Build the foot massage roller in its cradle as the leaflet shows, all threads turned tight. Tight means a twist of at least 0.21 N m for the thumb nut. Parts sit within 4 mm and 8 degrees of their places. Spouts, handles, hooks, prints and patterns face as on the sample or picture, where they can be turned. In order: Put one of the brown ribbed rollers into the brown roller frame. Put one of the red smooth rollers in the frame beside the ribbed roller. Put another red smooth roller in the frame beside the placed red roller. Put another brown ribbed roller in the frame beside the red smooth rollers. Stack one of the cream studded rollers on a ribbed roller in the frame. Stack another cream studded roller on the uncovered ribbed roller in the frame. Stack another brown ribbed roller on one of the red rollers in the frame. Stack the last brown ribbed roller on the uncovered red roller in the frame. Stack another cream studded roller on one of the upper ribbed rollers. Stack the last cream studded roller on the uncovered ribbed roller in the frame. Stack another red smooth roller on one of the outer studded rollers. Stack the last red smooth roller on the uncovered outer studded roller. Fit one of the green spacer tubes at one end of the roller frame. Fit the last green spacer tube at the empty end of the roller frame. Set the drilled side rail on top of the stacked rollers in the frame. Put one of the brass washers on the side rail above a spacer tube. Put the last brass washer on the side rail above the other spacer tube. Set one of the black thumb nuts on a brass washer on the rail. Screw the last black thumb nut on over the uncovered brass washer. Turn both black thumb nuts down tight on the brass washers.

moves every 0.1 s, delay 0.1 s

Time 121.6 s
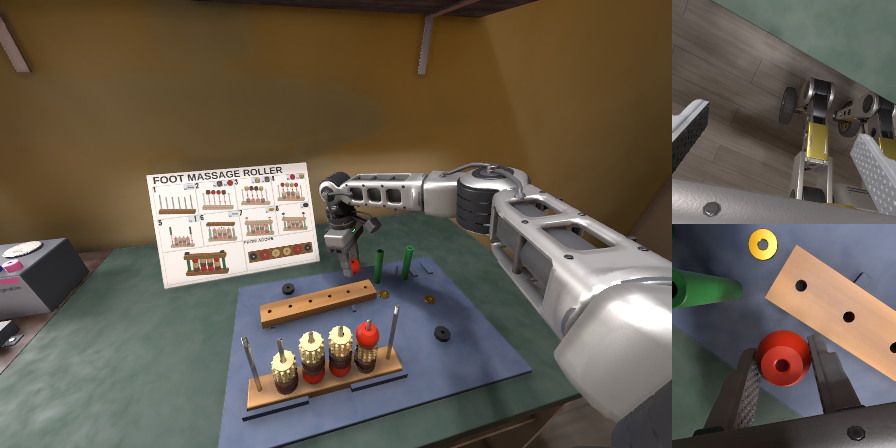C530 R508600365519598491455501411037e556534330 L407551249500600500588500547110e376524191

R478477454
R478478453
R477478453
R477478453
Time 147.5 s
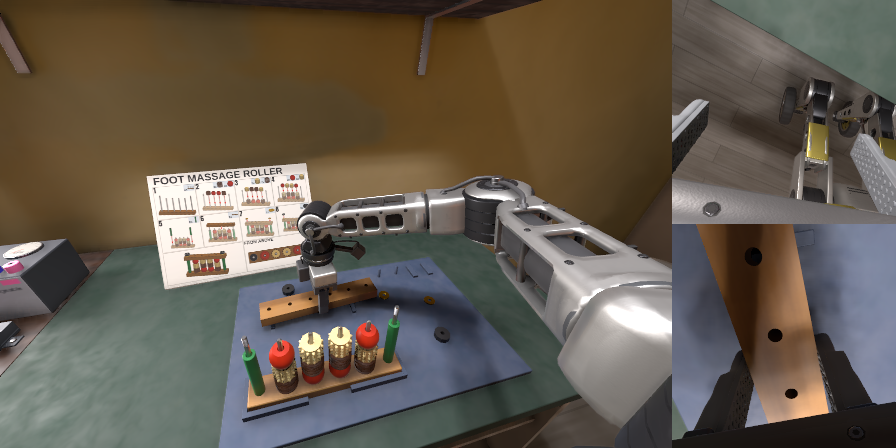C530 R491609349500600500530500405046e558540329 L407552249500600500588500547110e376525191

R503456474500501499500
R505457468500502499500
R505459465500502500500
R505459464500502500500
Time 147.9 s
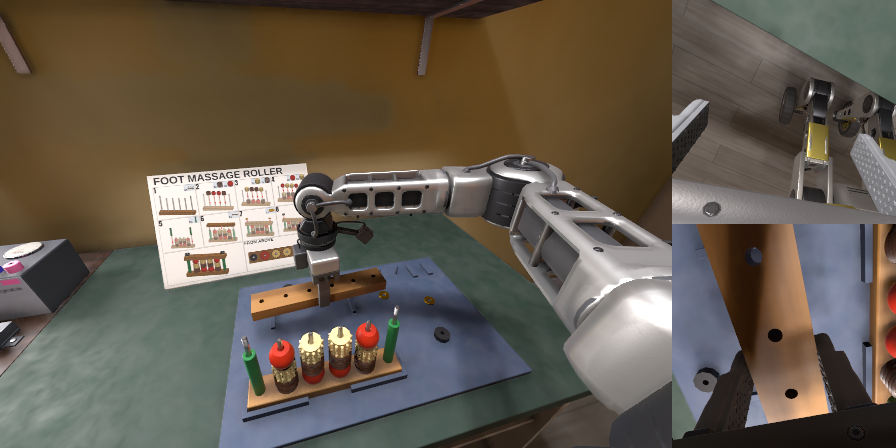C530 R492591338500600500528500404046e563533328 L407552249500600500588500547110e376525191

R504458463499502500500
R504460462499502500500
R505466460500502500500
R505475460500502500500e501485498
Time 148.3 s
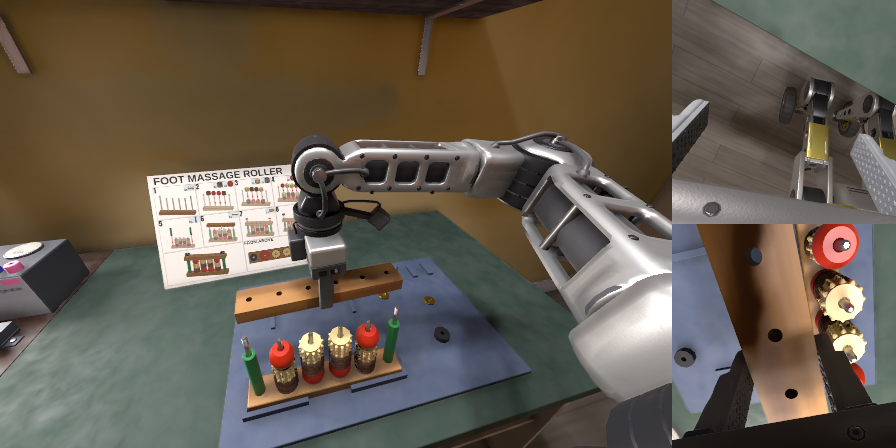C530 R494574322500600500525500403046e566526327 L407552249500600500588500547110e376525191

R503488469499502500500e497488498
R502499480
R501503490
hold
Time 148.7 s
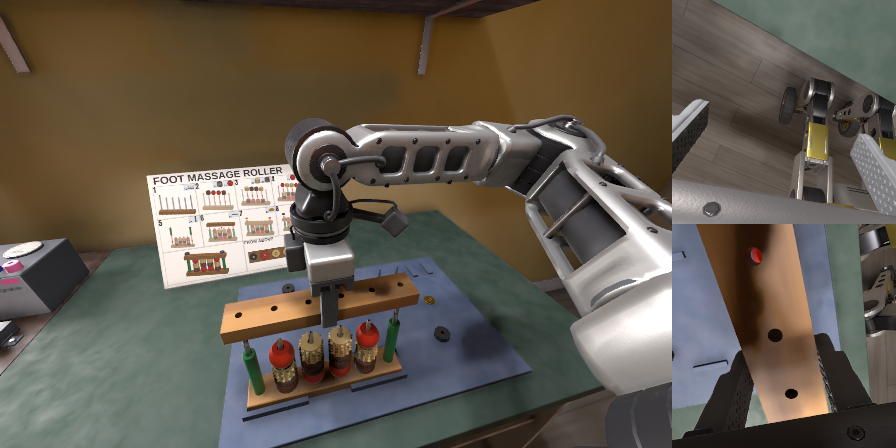C530 R496570310500600500523500403046e565521326 L407551249500600500588500547110e376525191

R500500499
hold
R500500500
R500504500
R500508500
R500508500
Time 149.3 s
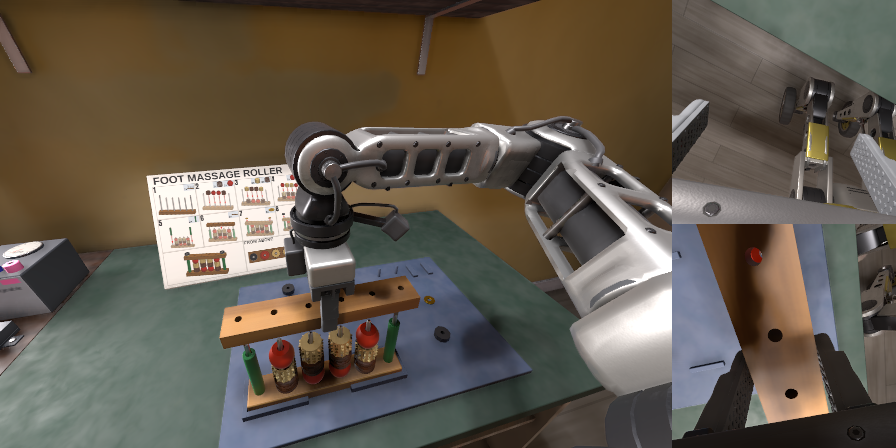C530 R496571309500600500523500403046e565521327 L407551249500600500588500547110e376525191

R499505501
R499502500
R500501500
hold
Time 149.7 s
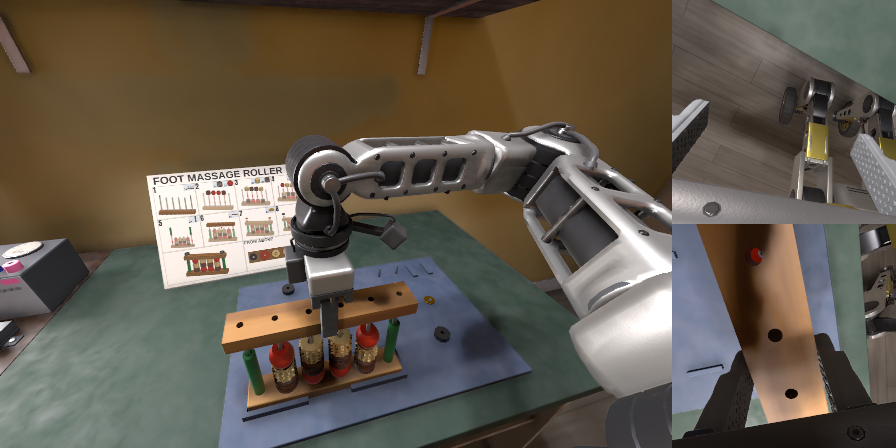C530 R495573310500600500523500403046e565522327 L407551249500600500588500547110e376525191

hold
hold
R500501500
R500503500
R500504500
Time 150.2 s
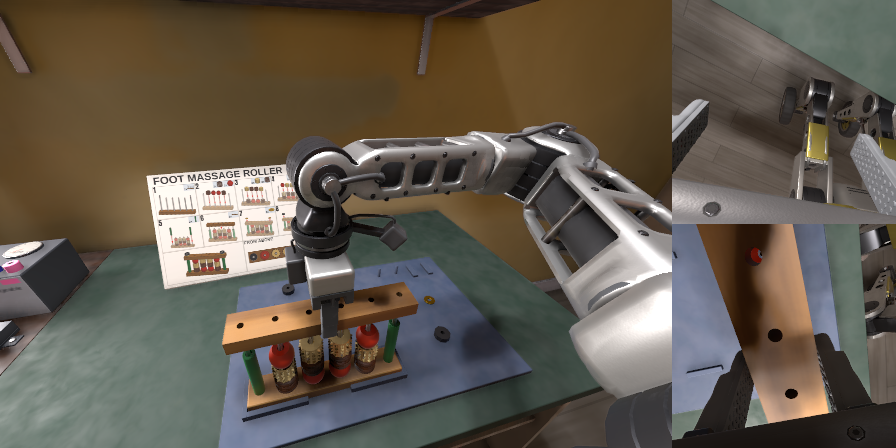C530 R496574310500600500523500403046e565523327 L407551249500600500588500547110e376525191

R500504500
R500504500
R500504500
R500504499
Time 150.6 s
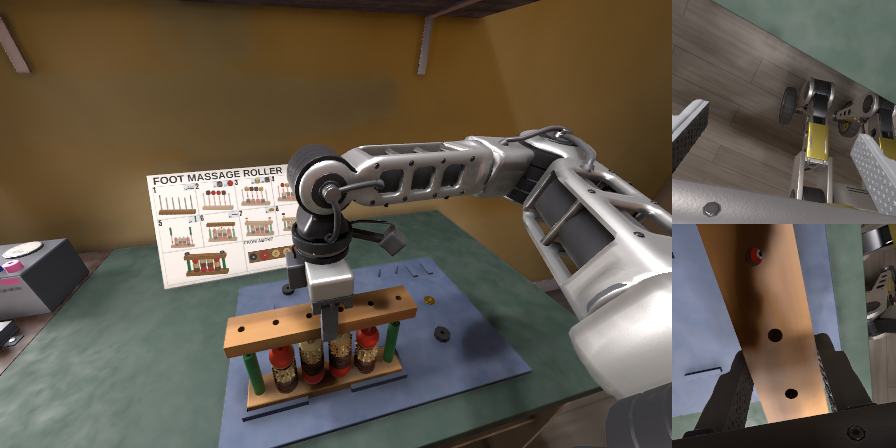C530 R495576310500600500523500403046e565524327 L407551249500600500588500547110e376525191

R500504499
R500504500
R500504500
R500504500
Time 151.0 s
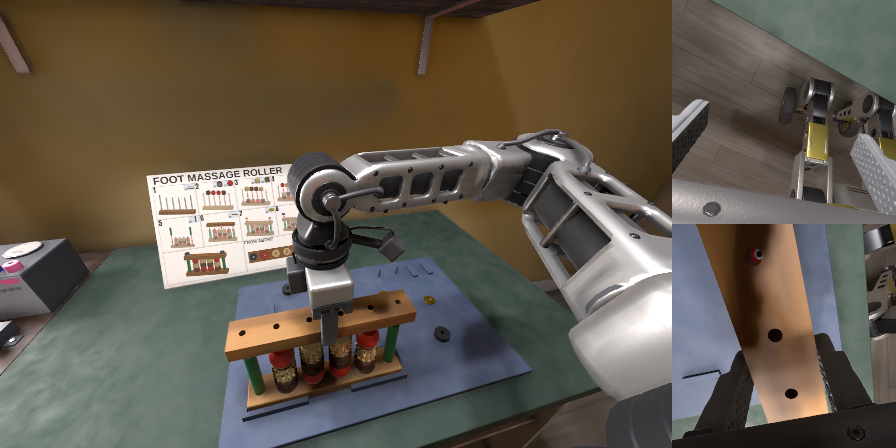C530 R496578309500600500523500403046e565525327 L407551249500600500588500547110e376525191

R500504500
hold
hold
R500501500501500498500
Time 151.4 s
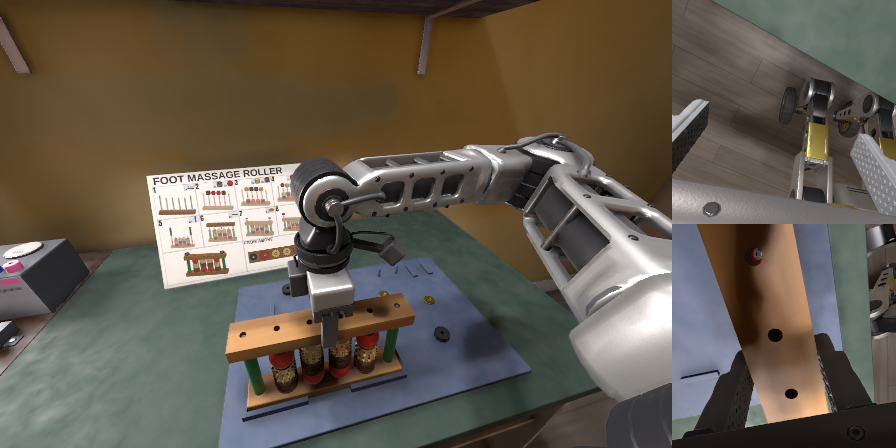C530 R495579310498600500523500403046e566526327 L407551249500600500588500547110e376525191

hold
hold
hold
R500501501500501498500
hold
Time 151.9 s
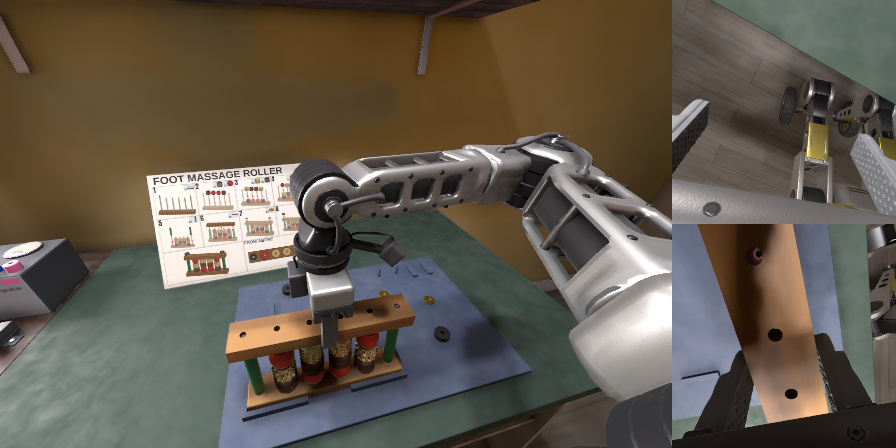C530 R495579310499600500523500403046e566525327 L407551249500600500588500547110e376525191

hold
hold
R500499499500499501500
hold
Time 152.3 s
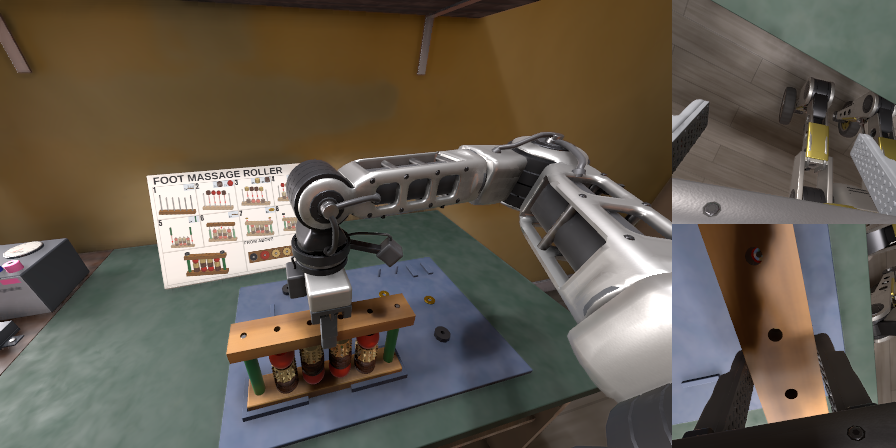C530 R495580310501600500522500402046e565525327 L407551249500600500588500547110e376525191

R501500499
R501500499500499500500
hold
hold
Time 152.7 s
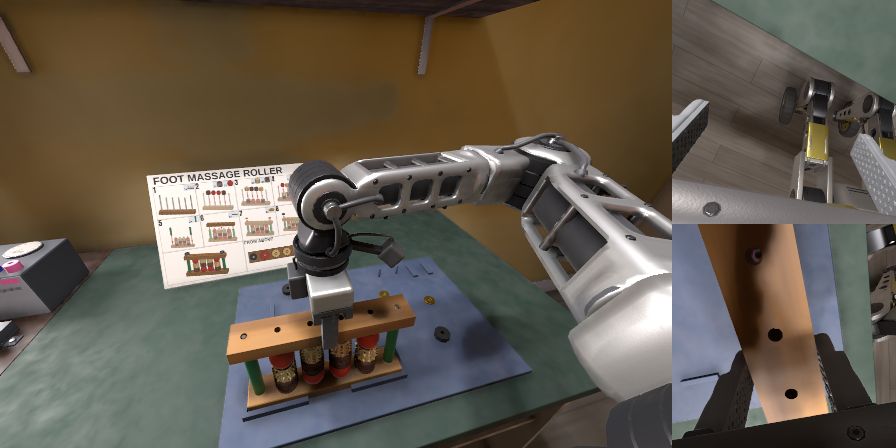C530 R496580309500600500523500403046e565526327 L407551249500600500588500547110e376525191

R500500500500500500500
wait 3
R500500500500500499500
R500502500500500498500
R500504500500500498500
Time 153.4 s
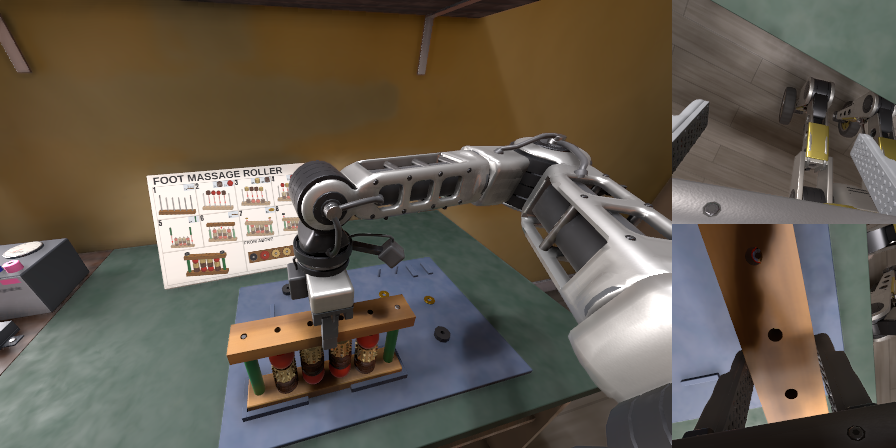C530 R496580309500600500523500403046e565526327 L407551249500600500588500547110e376525191

R500504500
R500504500
R500504500
R500504500
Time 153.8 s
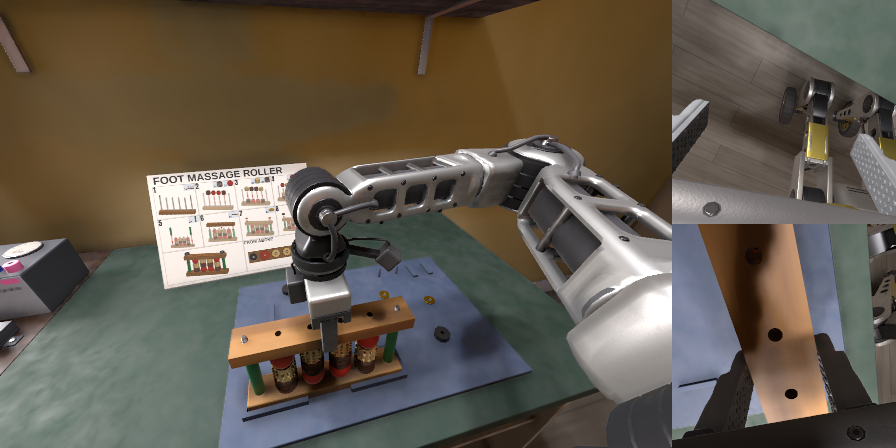C530 R496582310502600500522500403046e564526328 L407551249500600500588500547110e376525191

R500504500
R500504500
R500504500
hold
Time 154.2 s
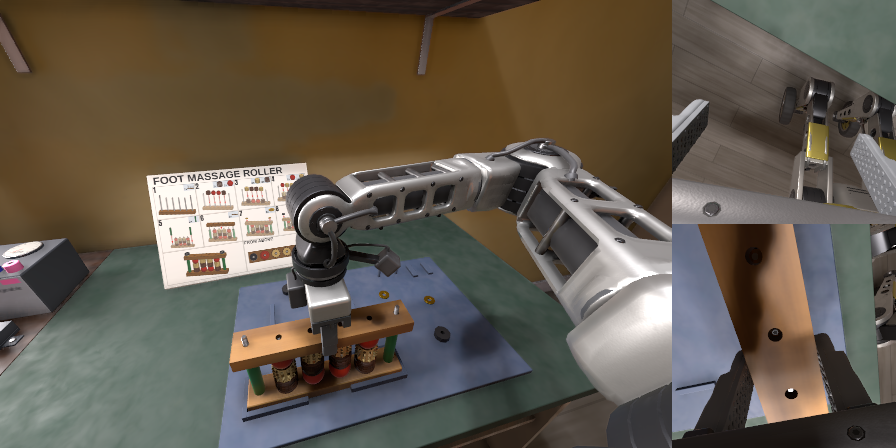C530 R496584310502600500523500403046e564527328 L407551249500600500588500547110e376525191

hold
R500500500
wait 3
R500500500500500500510
R500500500500500500508
hold
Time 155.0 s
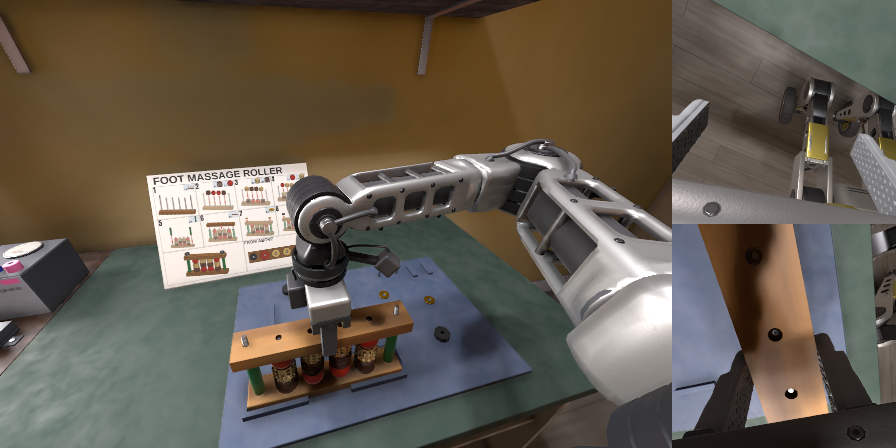C530 R495584310502600500523500403046e564528328 L407551249500600500588500547110e376525191

hold
hold
R501494501
R502486502
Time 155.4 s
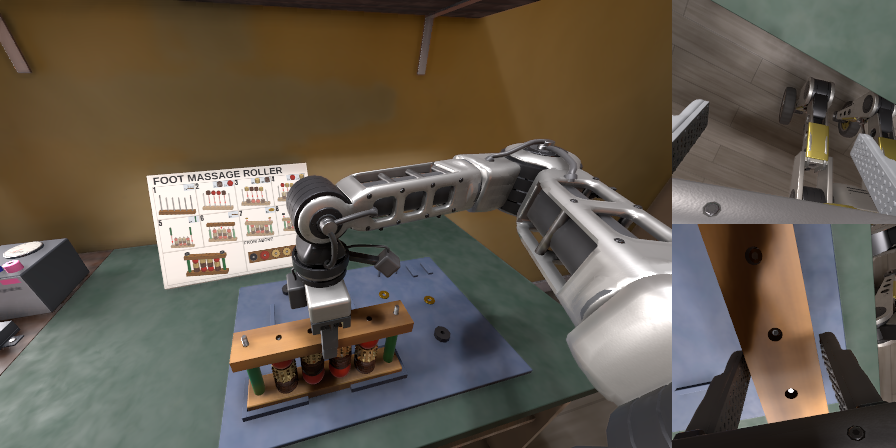C530 R496584310502600500523500403054e564528328 L407551249500600500588500547110e376525191

R508481512
R515481524
R523487535
R528496542
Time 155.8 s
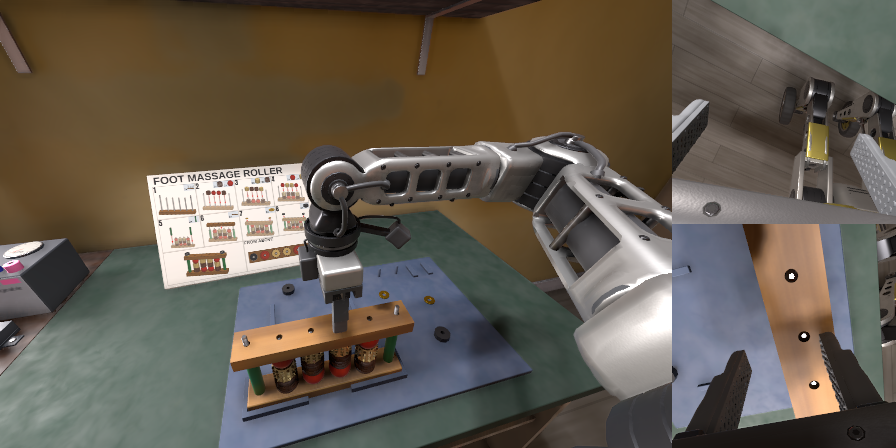C530 R502576319502600500523500403054e573526325 L407551249500600500588500547110e376525191

R530507544
R530516543500500500500
R528524541
R526530538501500501500
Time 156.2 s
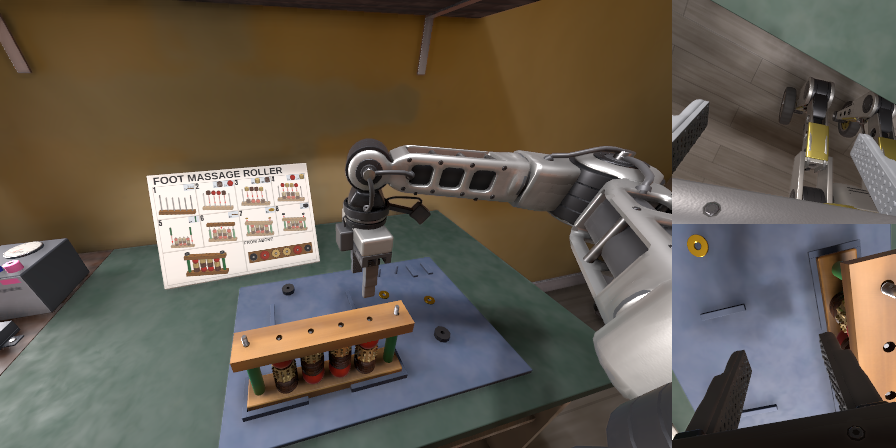C530 R513580335501600500522499403054e582529321 L407551249500600500588500547110e376525191

R525533537e512509493
R525533537e508507495
R523533535e504507498
R521533531
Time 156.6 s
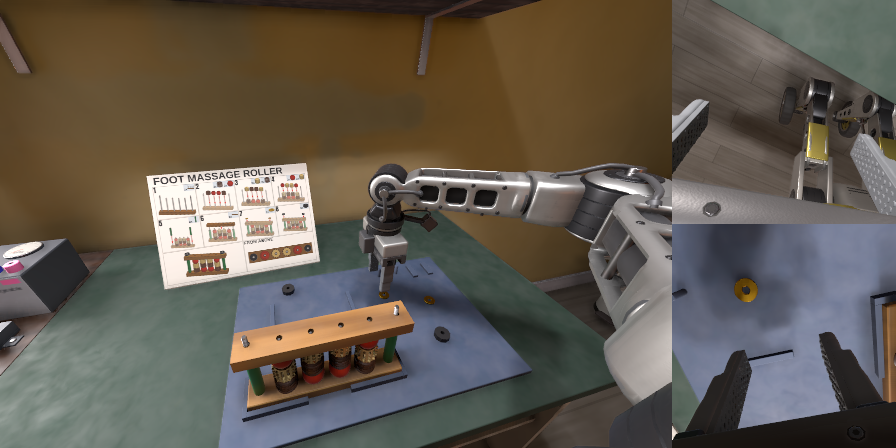C530 R524594351500600500522500403054e588533318 L407551249500600500588500547110e376524191

R515528522
R509520512
R503510505
hold
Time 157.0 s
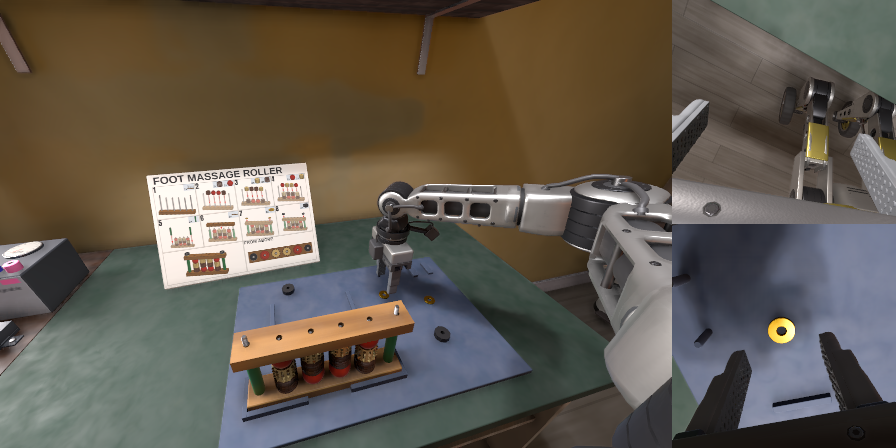C530 R530605359501600500522500403054e588537318 L407551249500600500588500547110e376525191

R499500501
hold
R500500500500500500483
R500504500
R500509500
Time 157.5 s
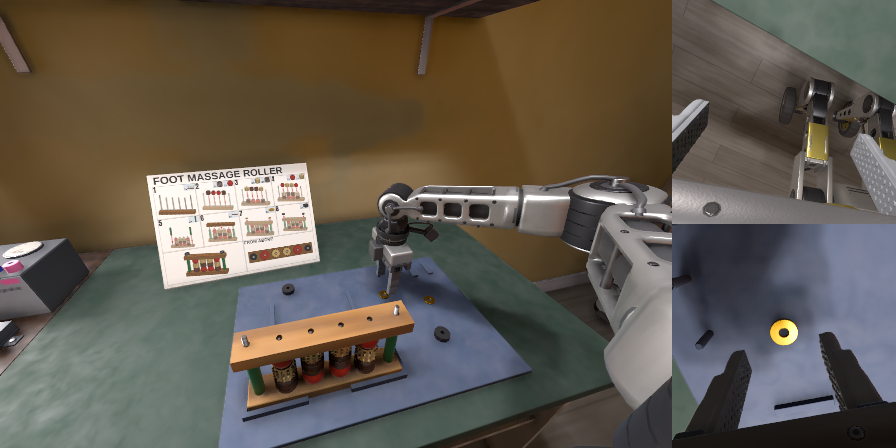C530 R530606360500600500522500403054e587537318 L407551249500600500588500547110e376525191

R500516500
R500522500
R499519500
R500513499
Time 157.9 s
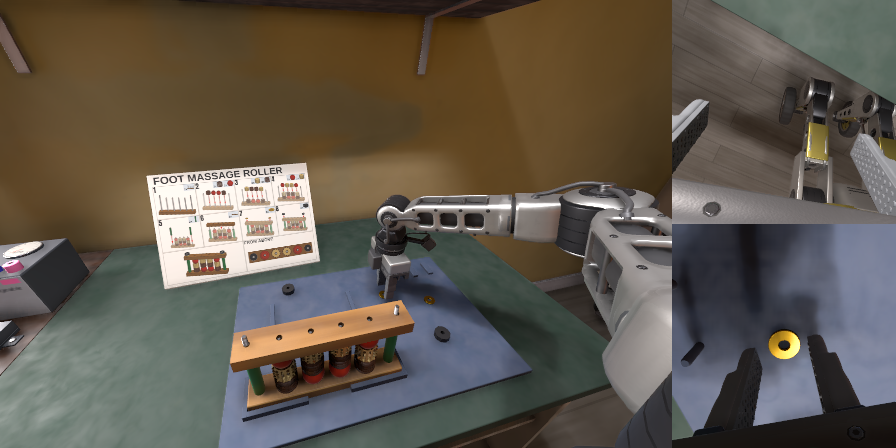C530 R530613360501600500523500403037e586539319 L407551249500600500588500547110e376525191

R500506500
hold
R500500500
hold
R500500500500500500482
hold
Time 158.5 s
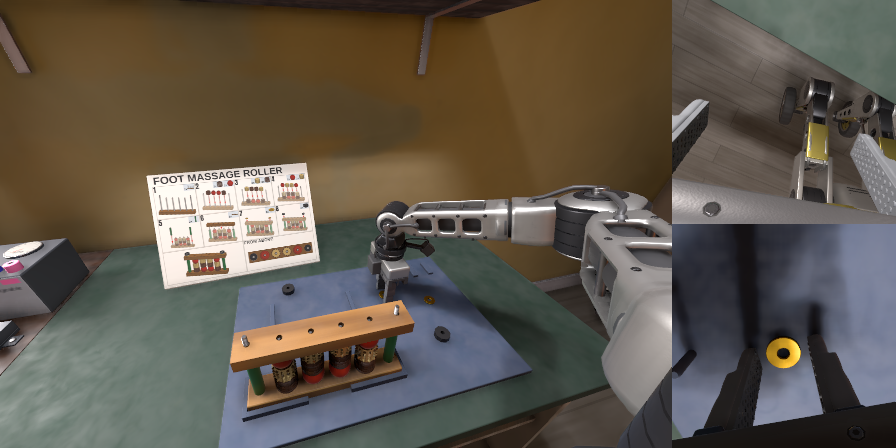C530 R530615360501600500522500403037e586540319 L407551249500600500588500547110e376525191

hold
hold
hold
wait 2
R499494499
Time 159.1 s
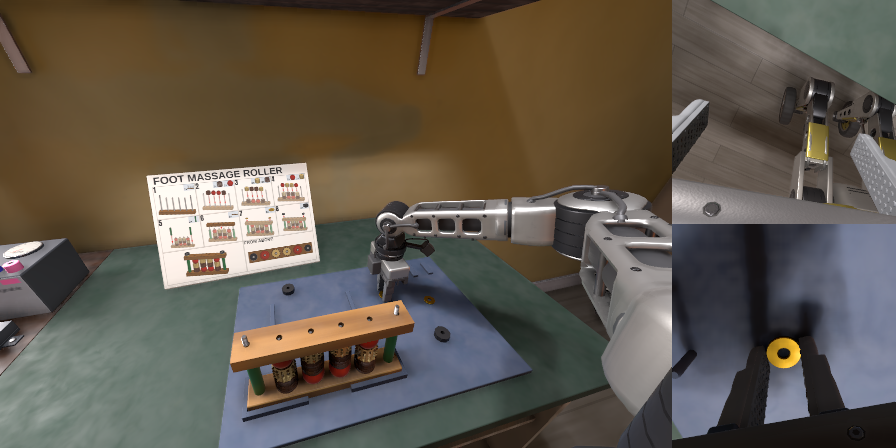C530 R530615360501600500522500403025e586540319 L407551249500600500588500547110e376525191

R498487498500500500494
R491476492
R482468484
R474466476
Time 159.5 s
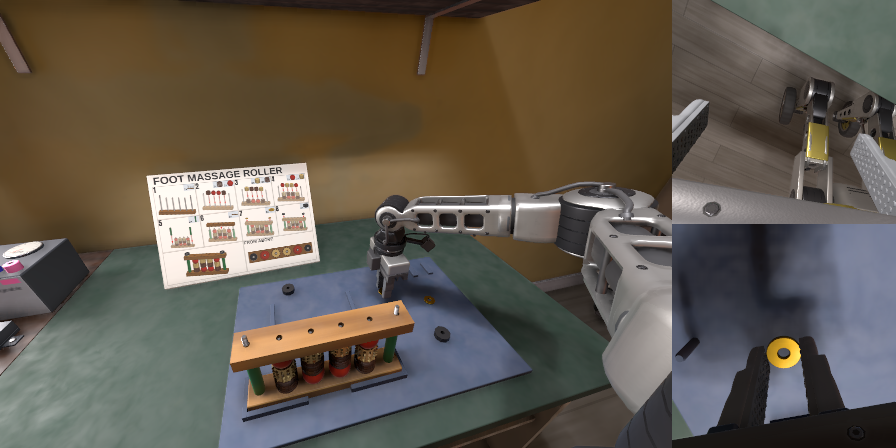C530 R528610358500600500523500403025e586539319 L407551249500600500588500547110e376525191

R468470470
R465472467e484489509 Le500500500
R464472467
R464472467
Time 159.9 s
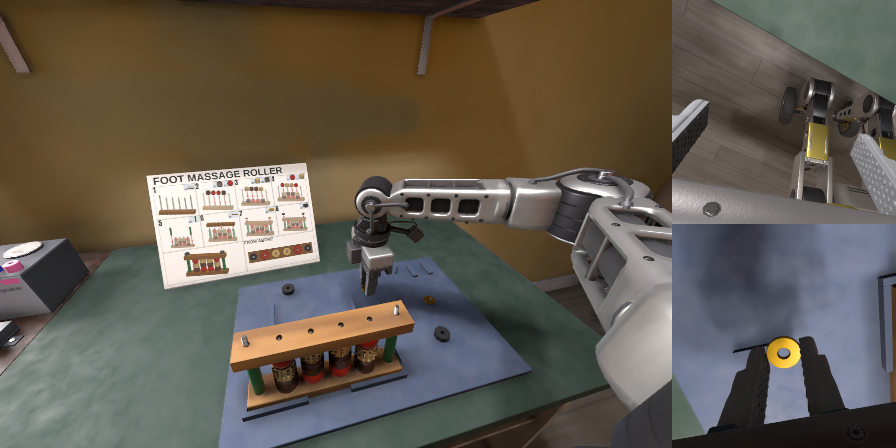C530 R515596346501600501522501403025e582534321 L407551249500600500588500547110e376525191

R465473467
R465473467
R464473467
R464472468e465482508
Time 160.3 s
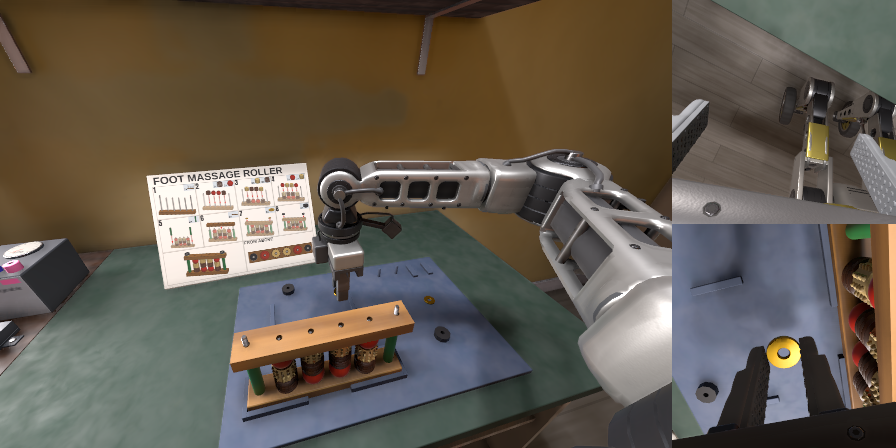C530 R500584332501600501522500403025e571530326 L407551249500600500588500547110e376525191

R464473468
R464474467
R464475466
R465476467
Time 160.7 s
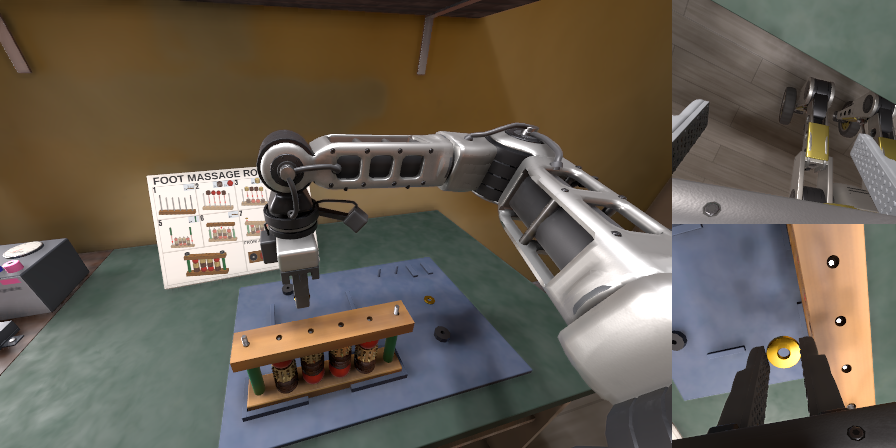C530 R484572318501600501522500403025e554522329 L407551249500600500588500547110e376525191

R466479469
R473488476
R482498484
R491502492
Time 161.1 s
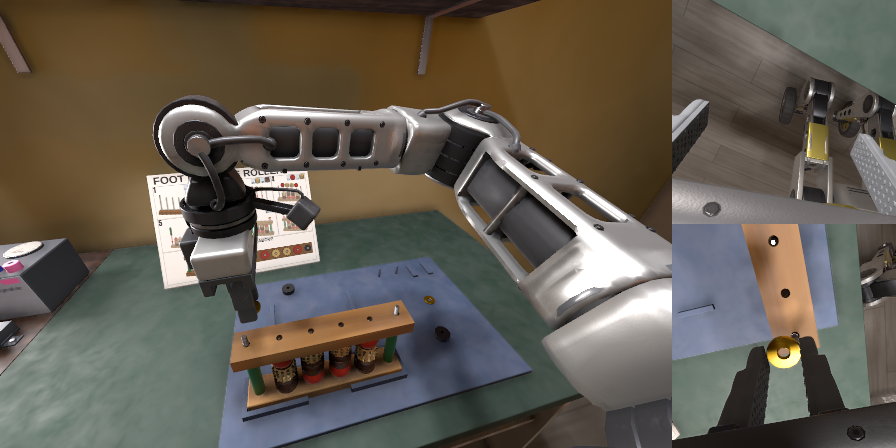C530 R470564305501600501522500403025e537517328 L407551249500600500588500547110e376525191

R497502497
hold
hold
R501507501
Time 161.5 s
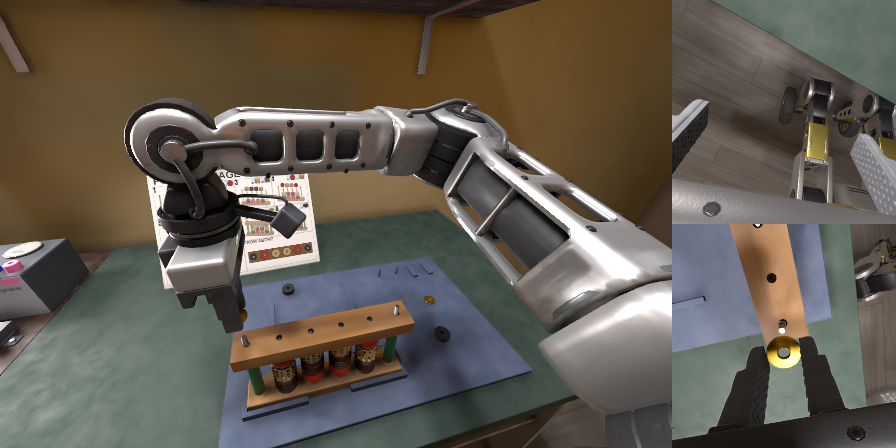C530 R467564303500600500522500403025e534517327 L407551249500600500588500547110e376525191

R500513501
R500518501
R500519500
R500515500
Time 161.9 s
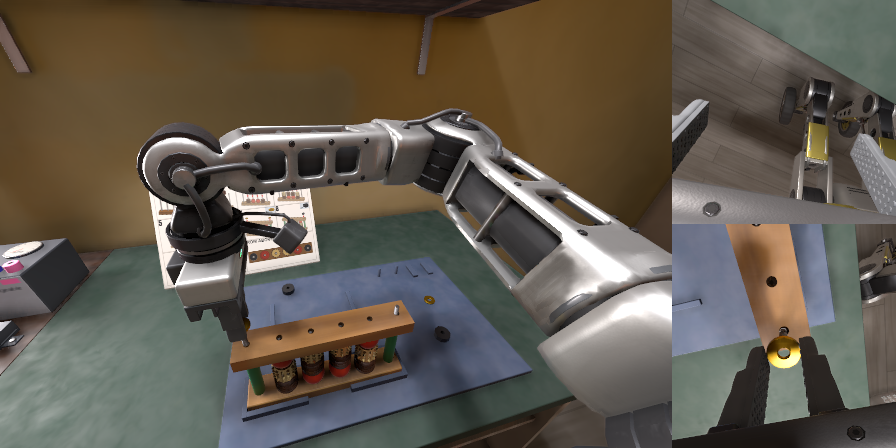C530 R467571303501600500523500403025e535520328 L407551249500600500588500547110e376525191

R500509500
hold
hold
hold
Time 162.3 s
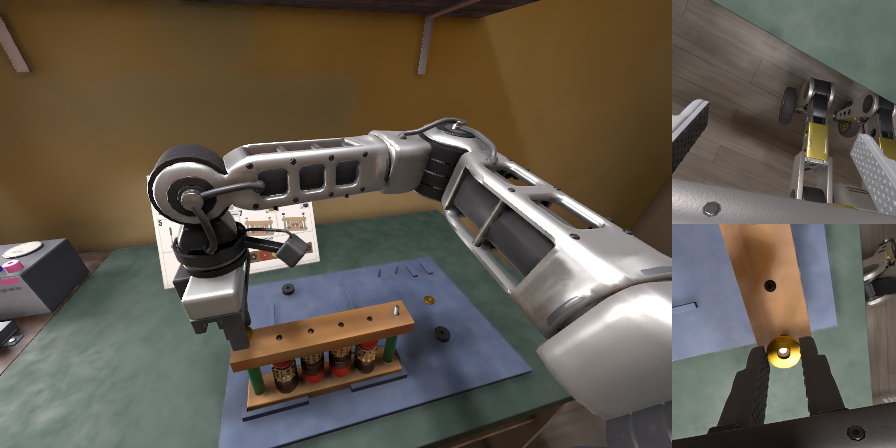C530 R467574303500600500522500403025e535521328 L407551249500600500588500547110e376525191

R500501501
R500503501
R500505500
R500505500
R500505500
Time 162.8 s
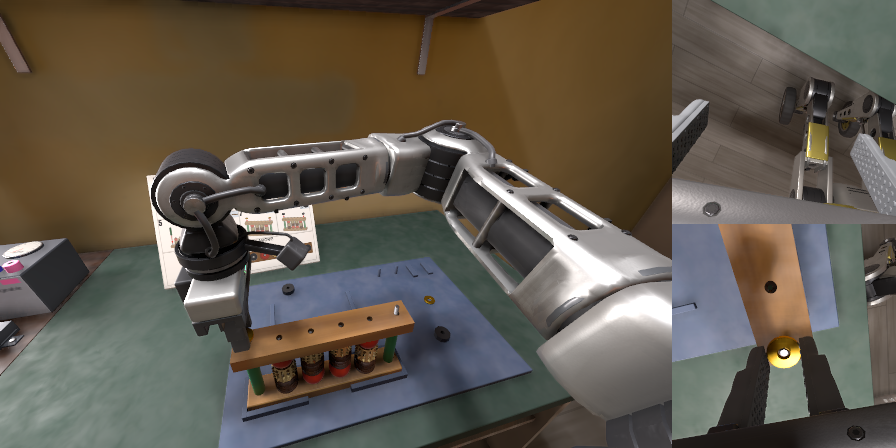C530 R467575303501600500522500403025e535522328 L407551249500600500588500547110e376525191

R500505500
R500506500
R500506500
R500505500
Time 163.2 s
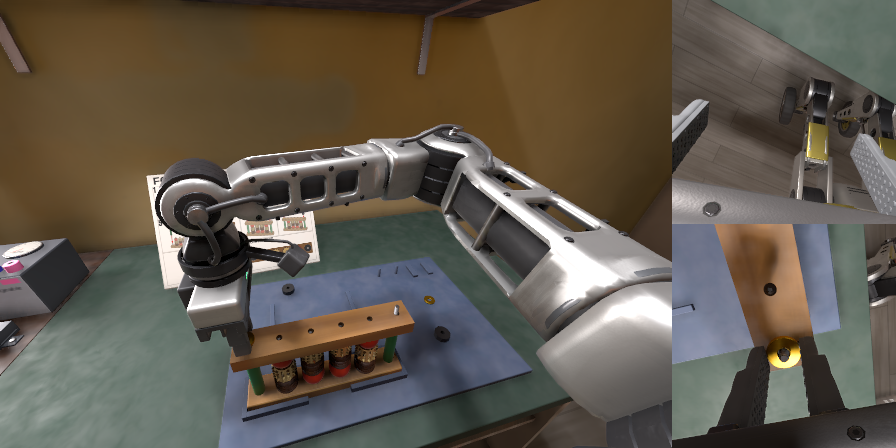C530 R467578303501600500523500403025e535524328 L407551249500600500588500547110e376525191

R500505500
R500504500
hold
hold
R500500500
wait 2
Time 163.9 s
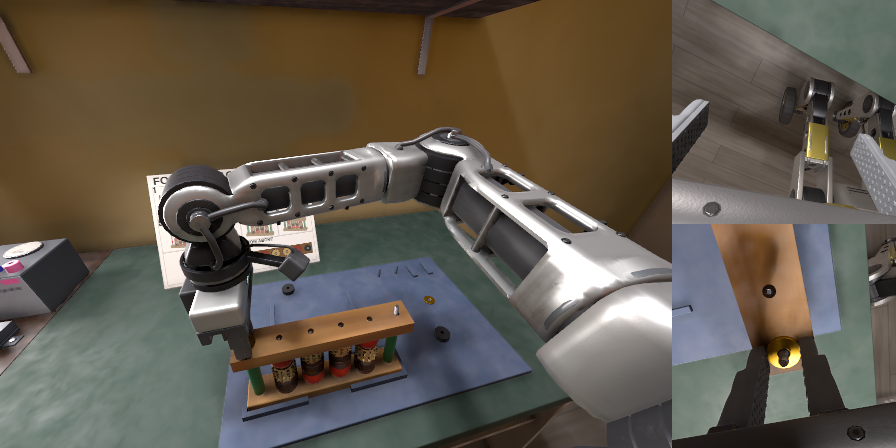C530 R467579303500600500522500403025e535524329 L407551249500600500588500547110e376525191

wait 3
R500500500500500501510
R500500500500500501508
hold
hold
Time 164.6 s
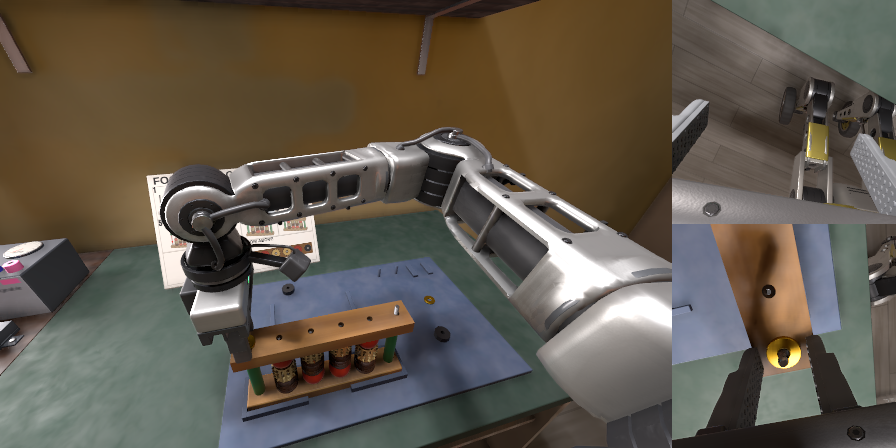C530 R467579303500600500523500403033e535524329 L407551249500600500588500547110e376525191

R501497501
R502490501
R509485505
R520484511
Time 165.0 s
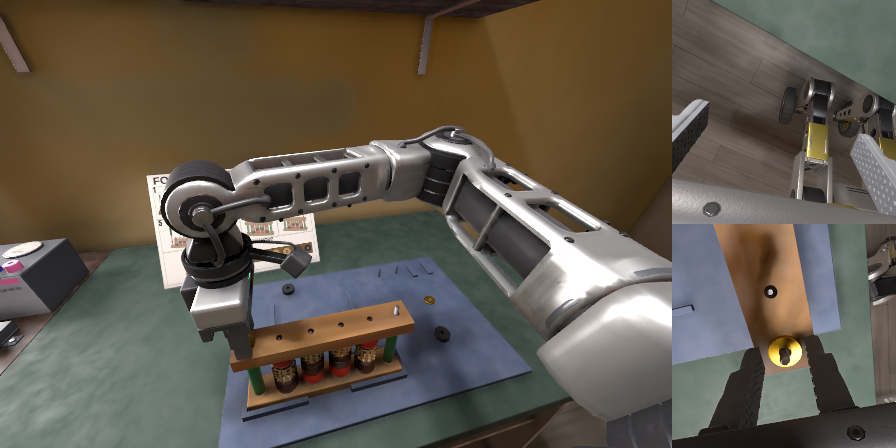C530 R468577303500600500522500403033e535523329 L407551249500600500588500547110e376525191

R531489518
R540497524
R544503526
R545504526
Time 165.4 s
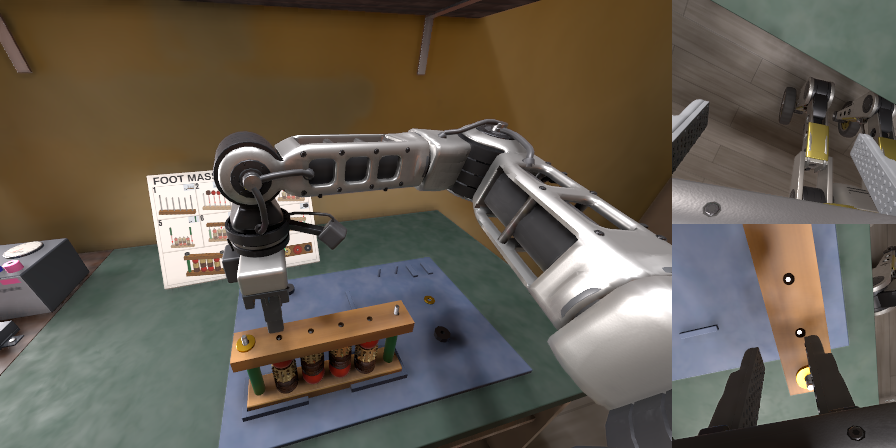C530 R480572311499600500522501403033e550523329 L407551249500600500588500547110e376525191

R545504526
R544505526
R544507526
R544508526e542507482
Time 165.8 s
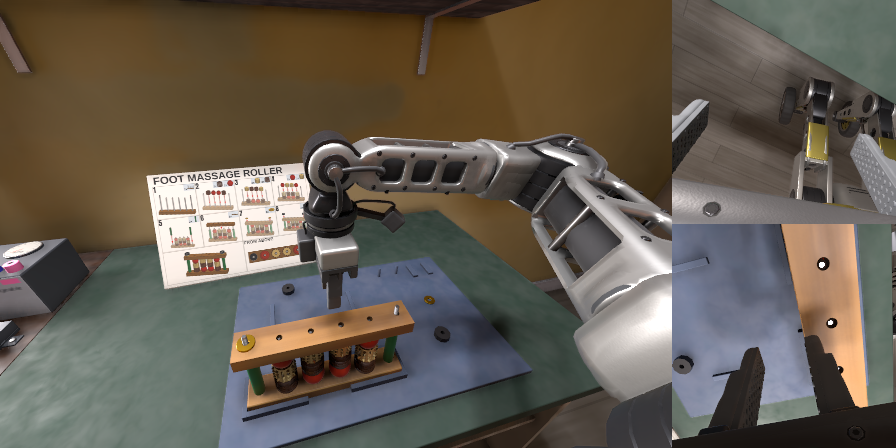C530 R500574322499600500522500403033e572527325 L407551249500600500588500547110e376525191

R544512525e538506480
R542517525e536508479
R540521524
R540523524
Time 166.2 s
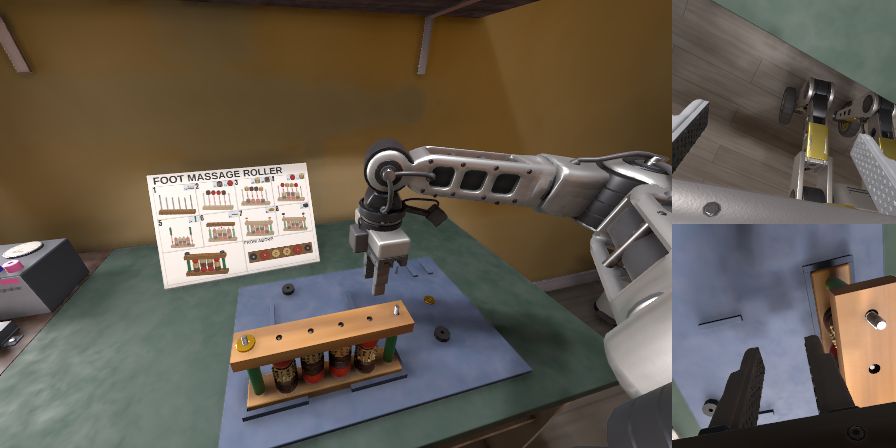C530 R519580333499600500523500403033e589530317 L407551249500600500588500547110e376525191

R540524523
R540524523
R540524523
R540523524
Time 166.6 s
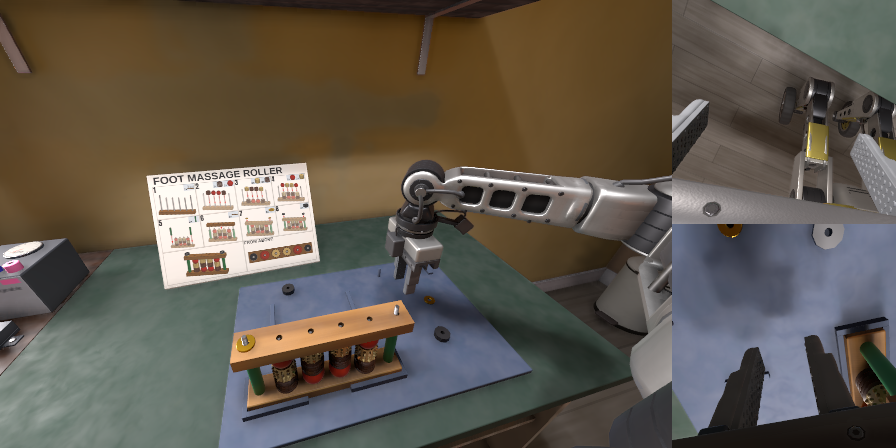C530 R536590343499600500522500403033e600534308 L407551249500600500588500547110e376525191

R538524523500500500500
R534525520
R527523515
R516518509
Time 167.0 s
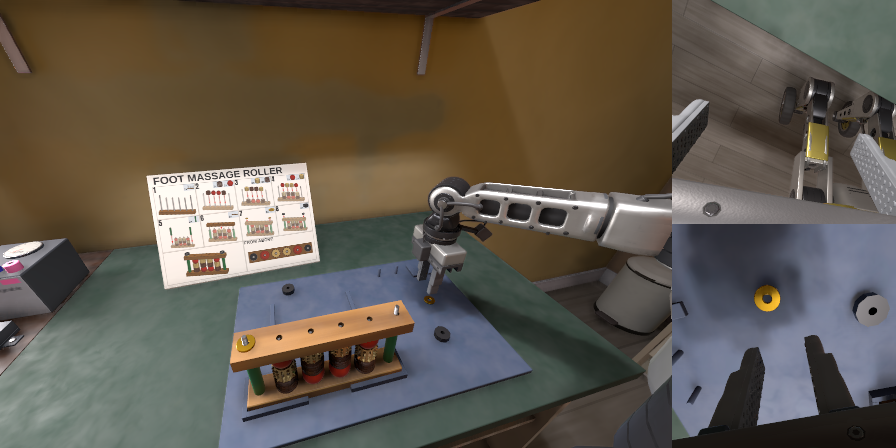C530 R553601352499600500523500403033e604536303 L407551249500600500588500547110e376525191

R507512505
hold
hold
hold
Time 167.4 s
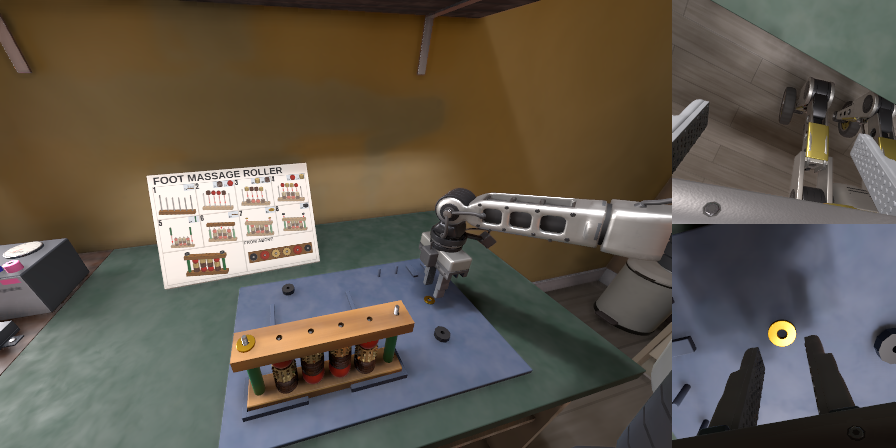C530 R558606355499600500523500403033e605536302 L407551249500600500588500547110e376525191

hold
R500505500500500500504
R500510500
R500517500
R500520501
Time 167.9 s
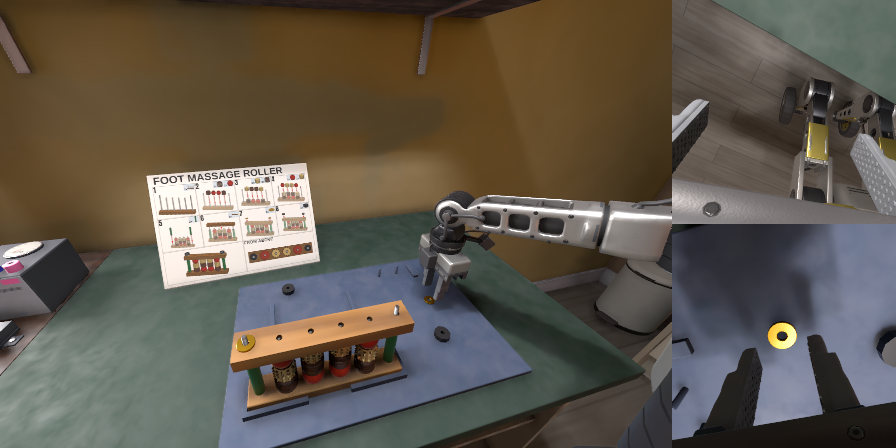C530 R558608355499600500523500403037e604537303 L407551249500600500588500547110e376525191

R500517501
R500511500
hold
hold
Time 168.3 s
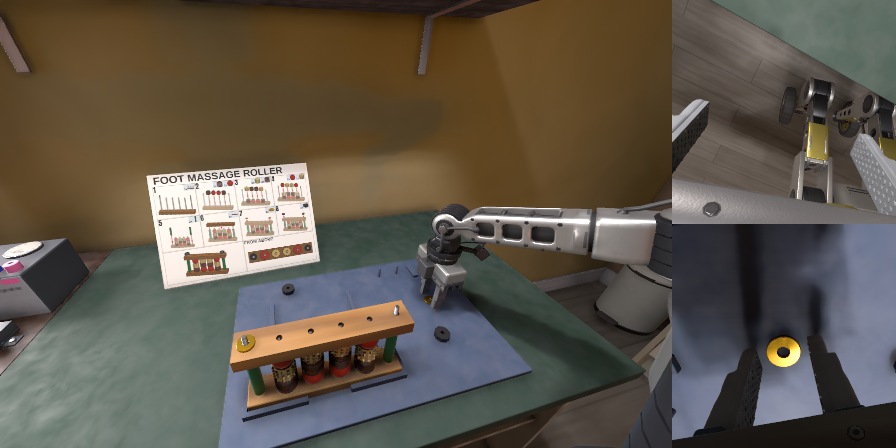C530 R558615355500600500523500403037e603538304 L407551249500600500588500547110e376525191

hold
R500500500500500499483
hold
R499500500500500500500
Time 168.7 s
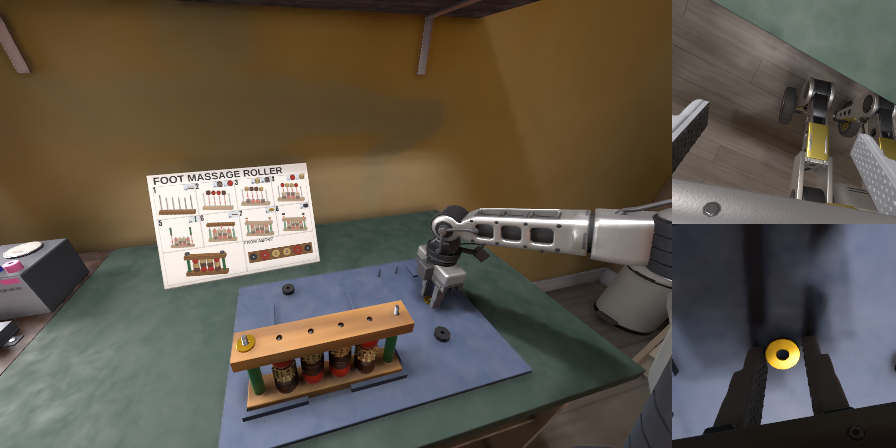C530 R558616355500600500523500403025e603538304 L407551249500600500588500547110e376525191

hold
R500497500
R500491499500500500494
R496480496
R491469489
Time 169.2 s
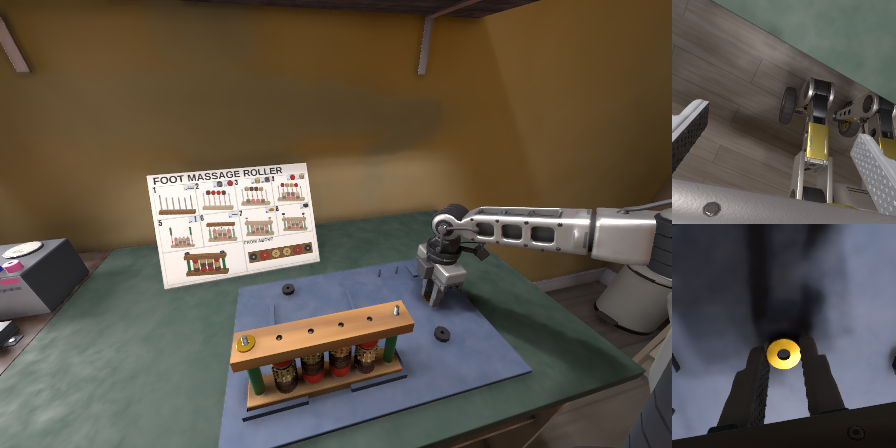C530 R557614355500600500523500403025e604538304 L407551249500600500588500547110e376525191

R484463482
R478462475
R475463471
R475463469
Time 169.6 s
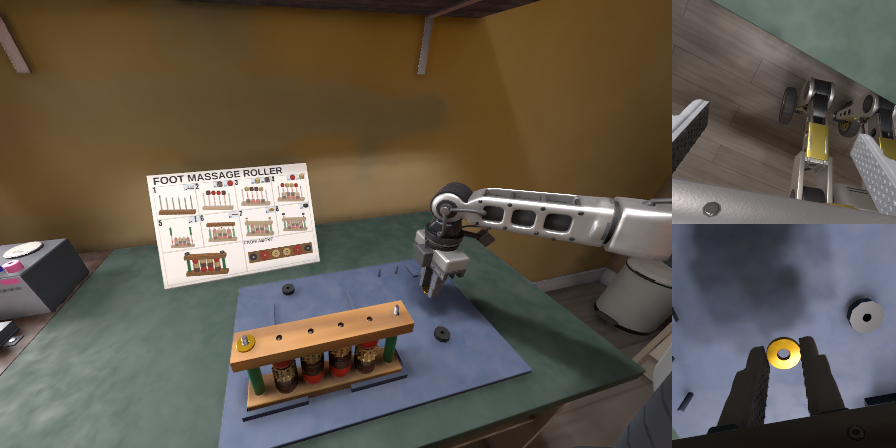C530 R551599348500600500522500403025e605536301 L407551249500600500588500547110e376525191

R474464469
R473464470e493491508 Le500501500
R473464470
R474463469
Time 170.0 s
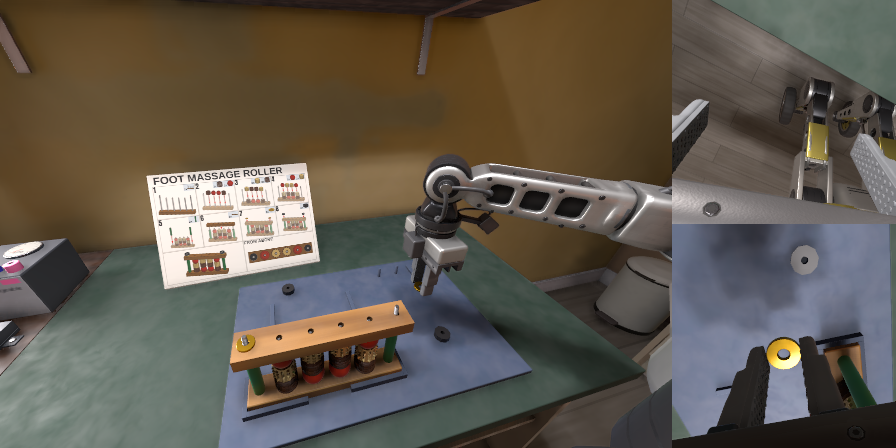C530 R538581333500600501522501403025e603532304 L407551249500600500588500547110e376525191

R474465469
R475467471
R478476475
R484488482
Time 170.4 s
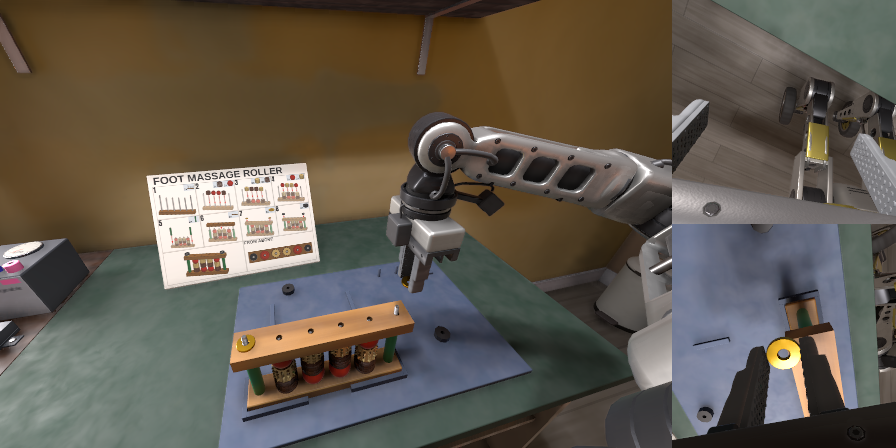C530 R528568321500600500522500403025e597528310 L407551249500600500588500547110e376525191

R491497489
hold
hold
hold
